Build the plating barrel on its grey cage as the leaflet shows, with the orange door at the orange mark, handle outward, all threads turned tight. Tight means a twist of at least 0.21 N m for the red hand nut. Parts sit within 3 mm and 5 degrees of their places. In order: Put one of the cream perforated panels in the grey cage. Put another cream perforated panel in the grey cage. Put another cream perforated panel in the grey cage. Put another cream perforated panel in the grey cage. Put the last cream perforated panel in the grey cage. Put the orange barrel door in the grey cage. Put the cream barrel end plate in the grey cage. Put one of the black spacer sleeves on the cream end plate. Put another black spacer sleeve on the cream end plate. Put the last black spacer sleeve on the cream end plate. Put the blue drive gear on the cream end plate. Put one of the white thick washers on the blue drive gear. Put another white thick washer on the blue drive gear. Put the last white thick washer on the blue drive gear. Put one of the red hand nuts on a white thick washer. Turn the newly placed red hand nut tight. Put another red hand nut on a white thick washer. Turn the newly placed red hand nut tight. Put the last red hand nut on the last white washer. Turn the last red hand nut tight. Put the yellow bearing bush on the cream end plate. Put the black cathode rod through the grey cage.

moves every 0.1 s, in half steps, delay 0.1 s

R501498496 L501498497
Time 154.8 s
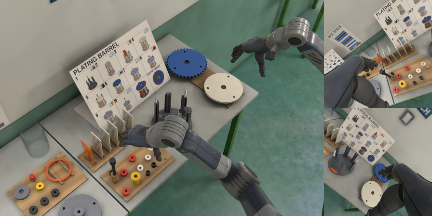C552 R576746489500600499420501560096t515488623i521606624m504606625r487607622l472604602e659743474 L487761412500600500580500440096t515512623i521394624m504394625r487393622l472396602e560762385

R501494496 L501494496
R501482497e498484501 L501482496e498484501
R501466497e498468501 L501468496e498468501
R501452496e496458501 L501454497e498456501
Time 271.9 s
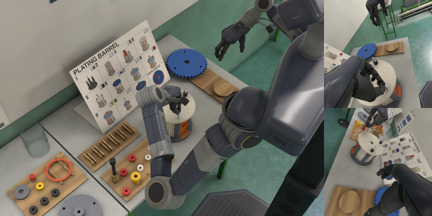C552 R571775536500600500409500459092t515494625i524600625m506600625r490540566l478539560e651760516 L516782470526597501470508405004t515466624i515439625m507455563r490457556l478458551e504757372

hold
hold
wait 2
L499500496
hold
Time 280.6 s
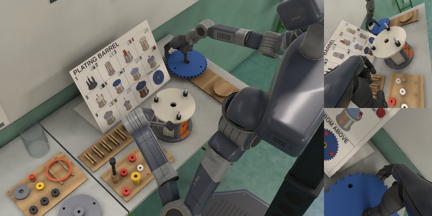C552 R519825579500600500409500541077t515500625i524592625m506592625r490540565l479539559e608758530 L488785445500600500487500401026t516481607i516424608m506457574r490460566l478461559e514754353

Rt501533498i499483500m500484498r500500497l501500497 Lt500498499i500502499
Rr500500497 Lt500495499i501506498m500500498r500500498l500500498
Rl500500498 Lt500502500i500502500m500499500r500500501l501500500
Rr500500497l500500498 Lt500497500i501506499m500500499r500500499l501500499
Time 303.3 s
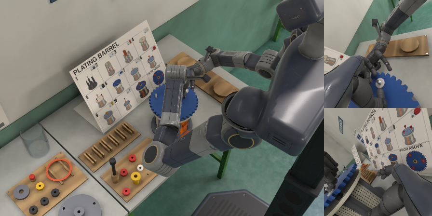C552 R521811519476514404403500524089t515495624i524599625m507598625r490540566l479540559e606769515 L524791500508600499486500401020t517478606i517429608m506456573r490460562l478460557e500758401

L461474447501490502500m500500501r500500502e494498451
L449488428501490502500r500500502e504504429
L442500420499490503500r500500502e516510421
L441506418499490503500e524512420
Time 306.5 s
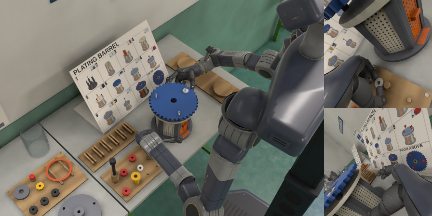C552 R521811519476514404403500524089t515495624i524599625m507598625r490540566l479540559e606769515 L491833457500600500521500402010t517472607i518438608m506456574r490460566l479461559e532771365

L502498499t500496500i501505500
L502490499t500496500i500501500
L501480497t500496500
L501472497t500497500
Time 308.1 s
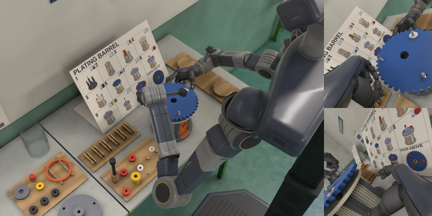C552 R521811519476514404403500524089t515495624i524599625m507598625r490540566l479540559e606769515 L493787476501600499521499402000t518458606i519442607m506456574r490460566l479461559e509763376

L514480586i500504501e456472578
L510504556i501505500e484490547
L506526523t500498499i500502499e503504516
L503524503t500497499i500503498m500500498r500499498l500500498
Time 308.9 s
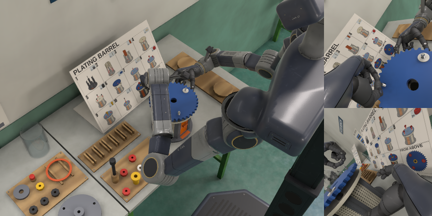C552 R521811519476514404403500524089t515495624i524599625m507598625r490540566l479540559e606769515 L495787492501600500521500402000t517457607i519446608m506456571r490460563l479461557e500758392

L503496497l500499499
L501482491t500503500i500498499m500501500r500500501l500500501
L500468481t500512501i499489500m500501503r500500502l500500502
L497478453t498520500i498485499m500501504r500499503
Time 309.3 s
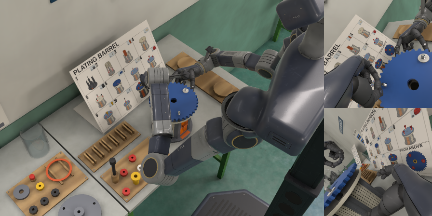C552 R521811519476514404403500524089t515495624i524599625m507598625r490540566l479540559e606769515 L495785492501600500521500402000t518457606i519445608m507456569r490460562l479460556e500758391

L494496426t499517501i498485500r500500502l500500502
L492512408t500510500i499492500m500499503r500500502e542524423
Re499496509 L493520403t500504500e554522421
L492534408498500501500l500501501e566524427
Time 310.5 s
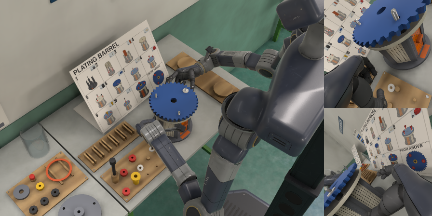C552 R521811519476514404403500525089t515495624i524599625m507598625r490540566l479540559e607769516 L492817457500600500522500402021t517478607i517429608m507456574r490459566l478461559e532770363

L502540499
L502520499
hold
hold
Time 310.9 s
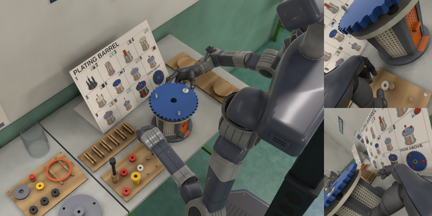C552 R521811519476514404403500525089t515495624i524599625m507598625r490540566l479540559e607769516 L492825456500600500522500402021t517478607i517429608m507456574r490459566l478461559e533771363

hold
L499514498
L499528498502502499500
L501530497
L499524498
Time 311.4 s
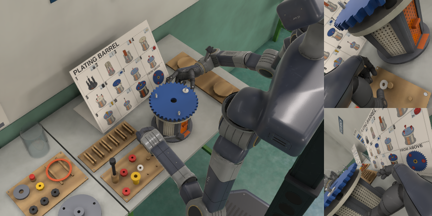C552 R521811519476514404403500524089t515495624i524599625m507598625r490540566l479540559e607769516 L492828456500600500521500402021t517478607i517429608m507456574r490459566l478461559e533771364

L501520497
L501516497
hold
L502502499
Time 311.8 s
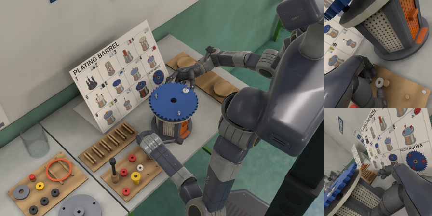C552 R521811519476514404403500525089t515495624i524599625m507598625r490540566l479540559e607769516 L491833456500600500521500402021t517478607i517429608m507456574r490459566l478461559e534771364

hold
hold
Lt501496500i501504500
Lt501495500i501505500
hold
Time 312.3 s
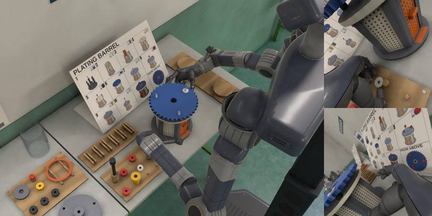C552 R521811519476514404403500524089t515495624i524599625m507598625r490540566l479540559e607769516 L491833456500600501521500402018t517476607i517430608m507456574r490459566l478461559e534771364

Li500505500
Lt500498500i500505500
Li500505500
Lt500497500i501505500
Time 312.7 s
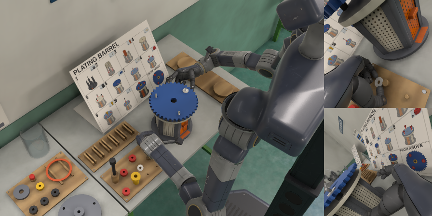C552 R521811519476514404403500525089t515495624i524599625m507598625r490540566l479540559e607769516 L491833456500600501521500402011t517472607i518437608m507456574r490459566l478461559e534771364

Lt500497500i501505500
Lt500500499i500501499
Lt500497498i500503498m500500498r500500498l501500498
Li500503497m500500497r500500497
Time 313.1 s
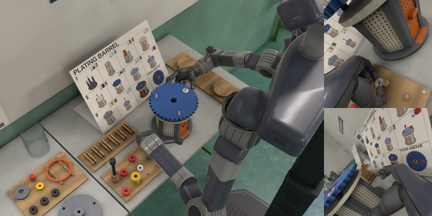C552 R521811519476514404403500525089t515495624i524599625m507598625r490540566l479540559e607769516 L491833456500600500521500402010t517472607i518439608m507456574r490459565l478461559e534771364

Lt500496498i501505498m500500497l501499497
Lm500500497r500500497
Lm500500497r500500497l500500498
Lm500500497l500500498
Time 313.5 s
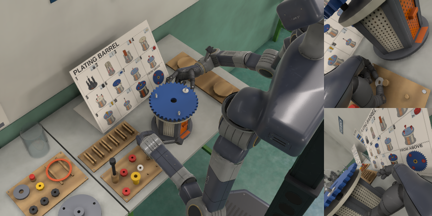C552 R521811519476514404403500524089t515495624i524599625m507598625r490540566l479540559e607769516 L491833456500600501521500402009t518470607i518438608m507456570r490459562l479460556e534771364

Lm500500497r500500497l500500498
hold
L502500499m500500497r500499498l500499498
L503502501
hold
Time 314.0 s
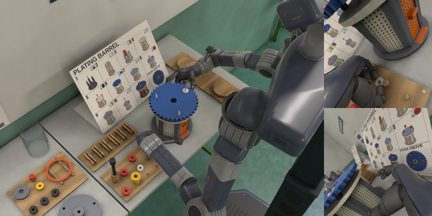C552 R521811519476514404403500524089t515495624i524599625m507598625r490540566l479540559e607769516 L491833456500600501521501402009t518470607i518438608m507456566r490459558l478460553e534771364

Lm500499499r499499499
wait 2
L501494497
L501488497
L499482498
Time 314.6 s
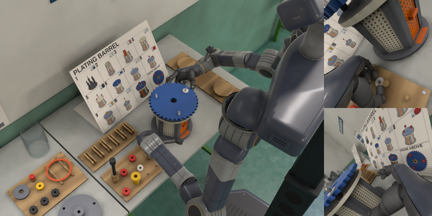C552 R521811519476514404403500524089t515495624i524599625m507598625r490540566l479540559e607769516 L491833456500600501521501402009t518470607i518438608m507455564r490458558l478459553e534771364

L501480497
L502472499
L502466499
L502466499
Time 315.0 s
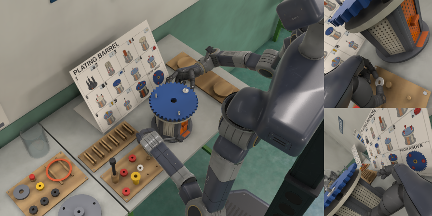C552 R521811519476514404403500525089t515495624i524599625m507598625r490540566l479540559e607769516 L491828456500600501521501402009t518470607i518438608m507455564r490458558l478459553e533770363

L501470497
L502482499
hold
hold
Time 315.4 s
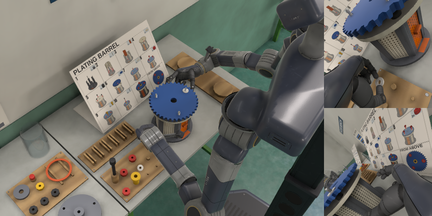C552 R521811519476514404403500525089t515495624i524599625m507598625r490540566l479540559e607769516 L491823456500600501521501402009t518470607i518438608m507455564r490458558l478459553e532770363

hold
L501478497
L501454497
L502428499
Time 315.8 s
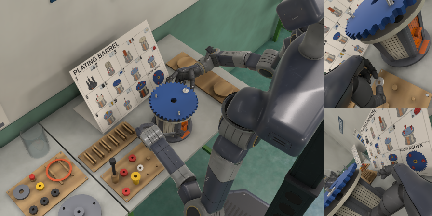C552 R521811519476514404403500525089t515495624i524599625m507598625r490540566l479540559e607769516 L491819456500600501521501402009t518470607i518438608m507455564r490458558l478459553e532770363

L502410499e482496504
L504400505499500503500e470494510
L505400515e451488518
L504412539e432484535
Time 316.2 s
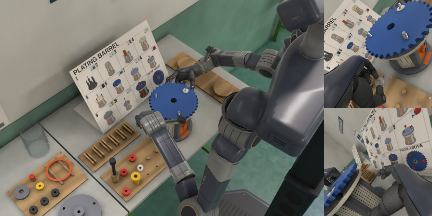C552 R521811519476514404403500524089t515495624i524599625m507598625r490540566l479540559e607769516 L491802457499600500521501402009t518470607i518438608m507455564r490458558l478459553e528768363

L506430563e419480554
L512458587e420480571
L512482599501500502500e432480580
L511494597e445480582
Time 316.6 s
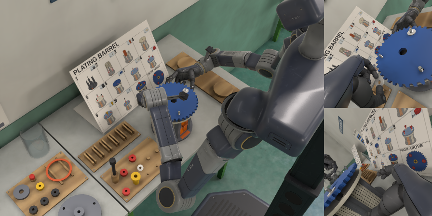C552 R521811519476514404403500524089t515495624i524599625m507598625r490540566l479540559e607769516 L492787470499600500521500402009t518470607i518438608m507455564r490458558l478459553e512764374

L513498589501500502500e458480575
L510502568e471484560
L506502544
R501498497 L503502520
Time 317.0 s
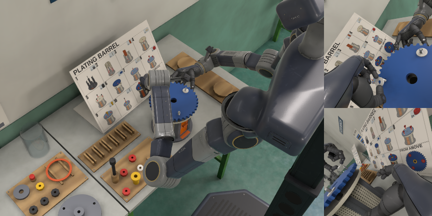C552 R521811519476514404403500525089t515495624i524599625m507598625r490540566l479540559e607769515 L494787489498600499521499402009t518470607i518438608m507455564r490458558l478459553e502760390

hold
Lt499498499i501506497
hold
hold
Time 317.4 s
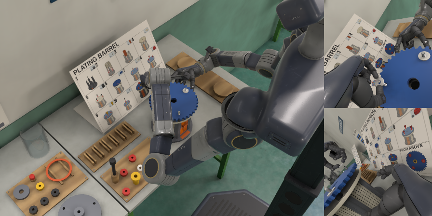C552 R521811519476514404403500525089t515495624i524599625m507598625r490540566l479540559e607769515 L495787492498600500521500402009t518470607i518438608m507455564r490458558l478459553e501759392

hold
L501506497
L501512496501498497500
L501512496
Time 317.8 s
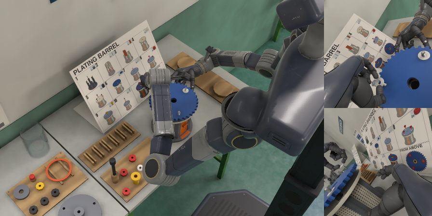C552 R521811519476514404403500524089t515495624i524599625m507598625r490540566l479540559e607769516 L495788492498600500521500402009t517470607i518438608m507455564r490458558l478459553e501760392

L501508497
L501506497
L501506497
hold
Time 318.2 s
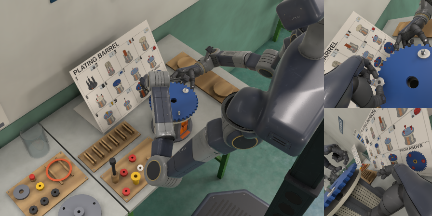C552 R521811519476514404403500525089t515495624i524599625m507598625r490540566l479540559e607769516 L494790492499600500522500402009t517470607i518438608m507455564r490458558l478459553e503761391

hold
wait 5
L501504497
L501510497
L501512497
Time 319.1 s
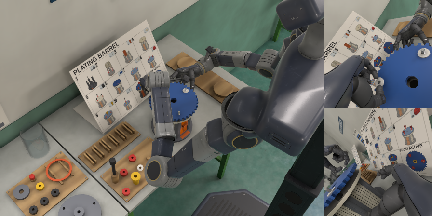C552 R521811519476514404403500525089t515495624i524599625m507598625r490540566l479540559e607769516 L494791492499600500522500402009t517470607i518438608m507455564r490458558l478459553e503761391

L501510497
L501506497
hold
L501500497
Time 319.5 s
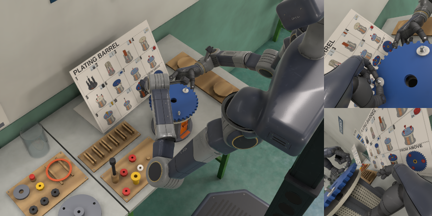C552 R521811519476514404403500525089t515495624i524599625m507598625r490540566l479540559e607769516 L494793492499600500522500402009t517470607i518438608m507455564r490458558l478459553e504762391

hold
Li501504498
Lt500499499i500502499
Lt500501500i500499500
Lt500503500i500498500
Lt500504501i500496500
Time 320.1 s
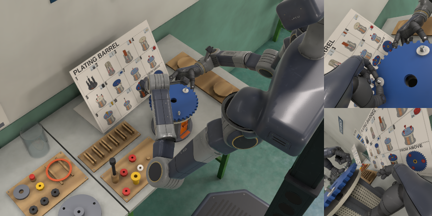C552 R521811519476514404403500524089t515495624i524599625m507598625r490540566l479540559e607769516 L494793492499600500522500402009t517470607i518438608m507455564r490458558l478459553e504762390

Lt499505501i499493500m500501503r500500502l500500502
Lt499503499m500501505r500500504l500500503
Lm500501507r500501503l500501503
Lt500500499m500500506r500500502l500500503
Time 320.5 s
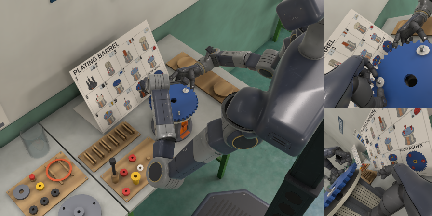C552 R521811519476514404403500524089t515495624i524599625m507598625r490540566l479540559e607769516 L494793491499600500522500402017t517476608i517431608m507456567r490458559l478459554e504762390

Lm500500504r500500502
L501496497500502500500m500500503r500500502l501500502
L501476497500506500500t500501500r500500502
L501456497500512500500r500500502
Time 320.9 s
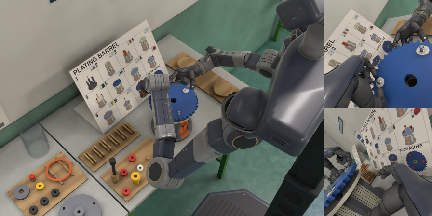C552 R521811519476514404403500524089t515495624i524599625m507598625r490540566l479540559e607769516 L495793491499600500522500402018t517476607i517430608m507456573r490458562l478459557e504762390

L500440494499522498500r500500502l500500501
L499436485501532497500l500501501e461460498
L492460465501536497500r500501501
L487494443499538496500r500501501
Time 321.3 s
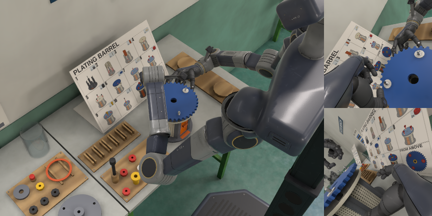C552 R521811519476514404403500525089t515495624i524599625m507598625r490540566l479540559e607769516 L494781490500600500505500400018t517477607i517430608m507456574r490459565l478460559e498756391

L485516429499538496500l501500501
L486526425499538496500
L485530423499538496500
L483530423499538496500
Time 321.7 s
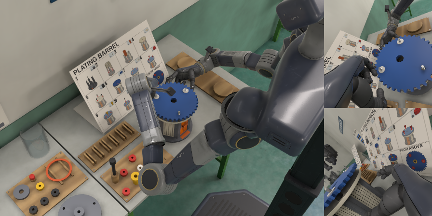C552 R521811519476514404403500524089t515495624i524599625m507598625r490540566l479540559e607769516 L491783476502600500477500403018t517477607i517430608m507456574r490460566l479461560e499756381

L484530425499538498500
L484530425497538499500e504492469
L483530423497538499500e499486473
L483528423497538497500
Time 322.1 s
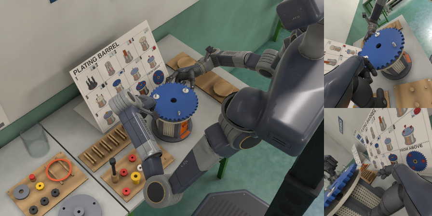C552 R521811519476514404403500525089t515495624i524599625m507598625r490540566l479540559e607769516 L488789462504600499454501411018t517477607i517430608m507456574r490460566l479461560e503756373

L486530427497538497500
L486532431497538499500
L488540439497538499500
L491548448497538499500
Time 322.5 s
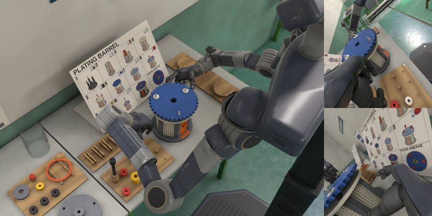C552 R520811519476514404403500524089t515495624i524599625m507598625r490540566l479540559e607769516 L484796445505600496430500428018t517477607i517430608m507456574r490460566l479461560e503754368

L494560462496538499500
L496568474496538499500e480492523
L498574488497536499500e480494534
L501574496498532501500e482500542
